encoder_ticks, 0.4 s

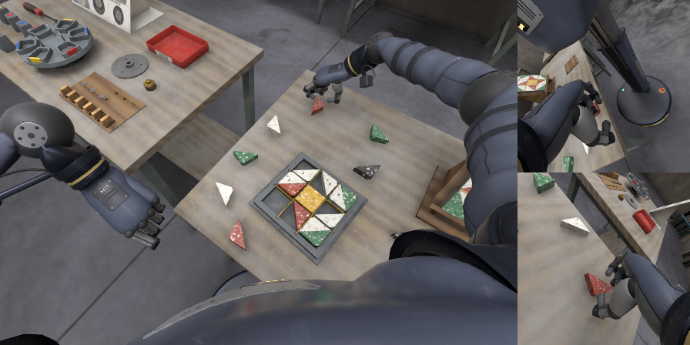R joints 68 47 -86 51 124 -55 -74, 628 -350 37, 0 1 -100, 50 87 1, 24, tips 16 20 106, 17 74 107, 6 44 74, -10 40 66, -22 39 60. L joints 73 59 -83 129 114 -79 -76, 284 163 167, 0 0 -100, 79 61 0, 22, tips 16 -21 106, 17 -73 107, 6 -44 74, -10 -40 66, -21 -39 59. Torso joints 779. Base. Camera 114 -16 612, 47 -12 -88, -24 -97 0
2824,2579,1073,2624,3458,1419,1208,24,16,20,106,17,74,107,6,44,74,-10,40,66,-22,39,60,2882,2722,1104,3519,3351,1144,1183,22,16,-21,106,17,-73,107,6,-44,74,-10,-40,66,-21,-39,59,779,0,0,2048

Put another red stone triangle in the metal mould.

2820,2563,1077,2595,3459,1405,1176,24,16,20,106,17,74,107,6,44,74,-10,40,66,-21,39,60,2882,2722,1104,3518,3351,1143,1182,22,17,-21,106,16,-73,107,6,-44,74,-10,-40,66,-21,-39,59,779,0,0,2048
